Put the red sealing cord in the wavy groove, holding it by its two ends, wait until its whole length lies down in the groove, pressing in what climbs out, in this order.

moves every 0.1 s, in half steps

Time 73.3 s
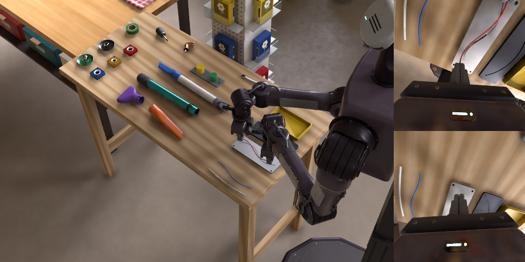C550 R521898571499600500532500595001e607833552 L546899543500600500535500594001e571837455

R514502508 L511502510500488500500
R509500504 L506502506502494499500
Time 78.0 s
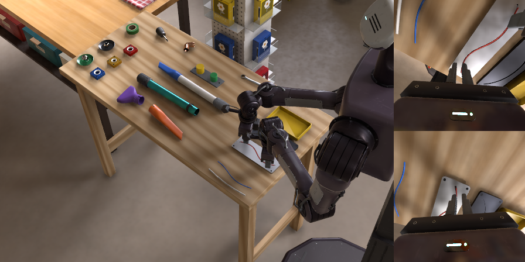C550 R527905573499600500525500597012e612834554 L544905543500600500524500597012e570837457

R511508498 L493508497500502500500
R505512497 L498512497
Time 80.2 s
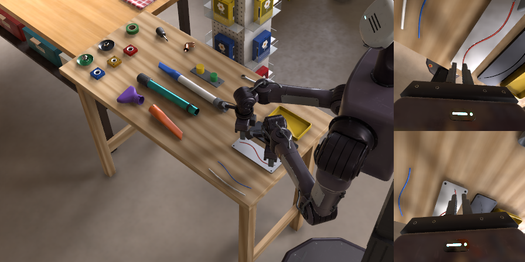C550 R523899575500600500525500597014e608833554 L547899542500600500525500597020e571837454

R502422496500500500540 L501422497501500502540
R502438499500500500540 L501440497500500500540
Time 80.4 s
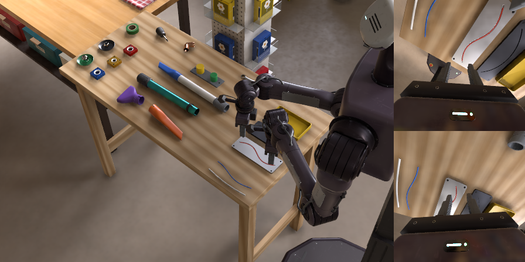C550 R523890575499600500525500597043e608833550 L547890542499600500525500597048e572837454

R502462499499500498537 L501462497499500498531
R502482499 L500482500
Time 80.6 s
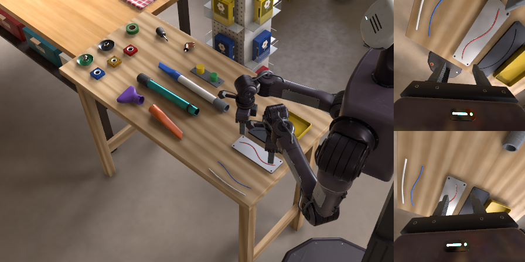C550 R524886575500600500525500597052e607833548 L547886541500600500525500597073e572837454

hold
L502498499
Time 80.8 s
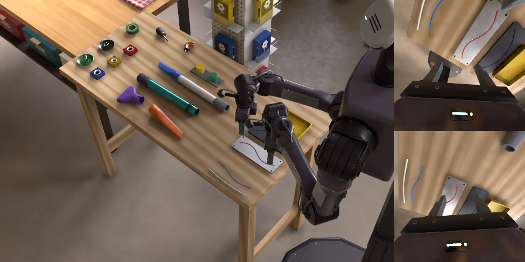C550 R523885575500600500525500597073e606833547 L547885542500600500525500597079e572837455

hold
hold
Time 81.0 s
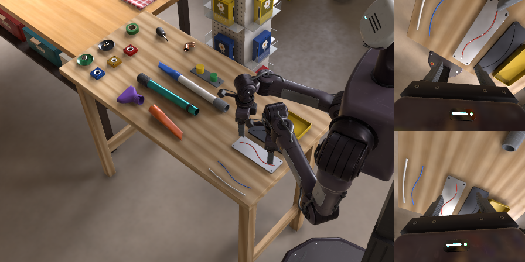C550 R524885575500600500525500597080e606833547 L547885542500600500525500597079e572837455

hold
hold
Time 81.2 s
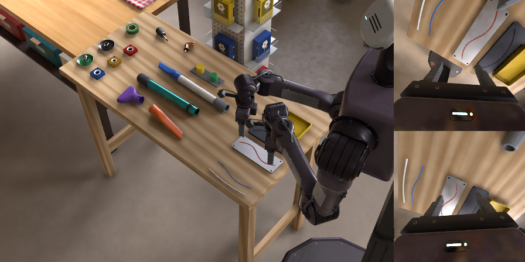C550 R524885575500600500525500597080e606833547 L547885542500600500525500597079e572837455

hold
hold
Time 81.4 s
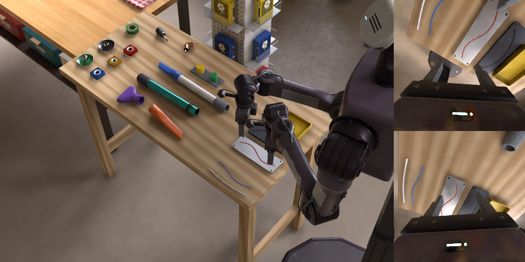C550 R524885575500600500525500597080e606833547 L547885542500600500525500597079e572837455

hold
hold
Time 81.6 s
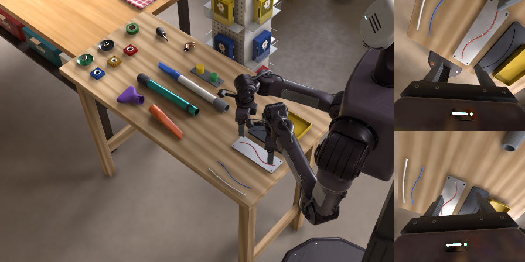C550 R524885575500600500525500597080e606833547 L547885542500600500525500597079e572837455

hold
hold
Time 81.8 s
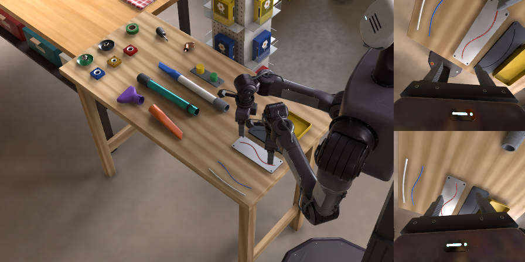C550 R524885575500600500525500597080e606833547 L547885542500600500525500597079e572837455

hold
hold
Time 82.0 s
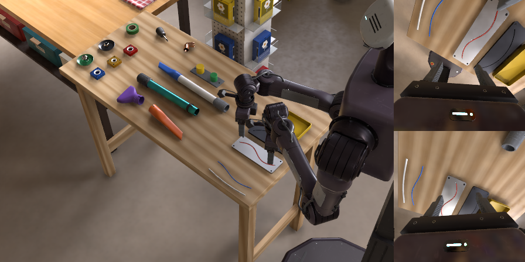C550 R524885575500600500525500597080e606833547 L547885542500600500525500597079e572837455

hold
hold
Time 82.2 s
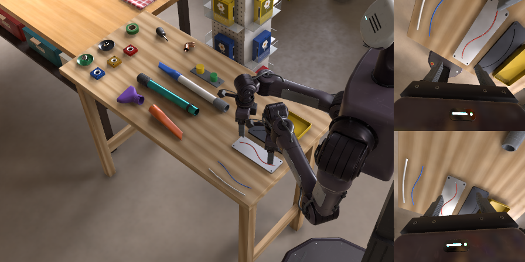C550 R524885575500600500525500597080e606833547 L547885542500600500525500597079e572837455

hold
hold
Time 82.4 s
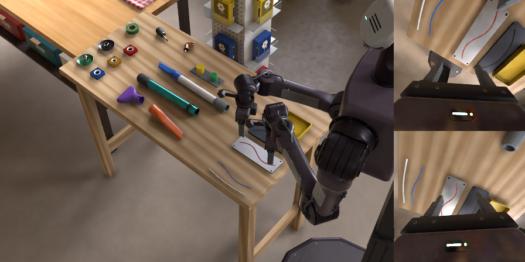C550 R524885575500600500525500597080e606833547 L547885542500600500525500597079e572837455

done
